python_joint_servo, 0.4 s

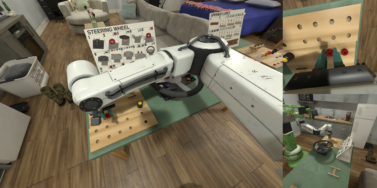R joints 22 85 -96 118 83 -87 94, 753 233 40, 0 0 -100, -5 100 0, 23. Torso joints 378. Base. Camera 512 166 437, 58 -24 -78, -39 -92 0
arm.servo_j([0.384, 1.490, -1.682, 2.055, 1.447, -1.513, 1.634])
arm.gripper.move(0.023)
torso.move(0.378)
base.move(0.000, 0.000, 0.000)

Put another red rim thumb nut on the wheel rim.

arm.servo_j([0.529, 1.581, -1.589, 2.147, 1.570, -1.547, 0.876])
arm.gripper.move(0.013)
torso.move(0.375)
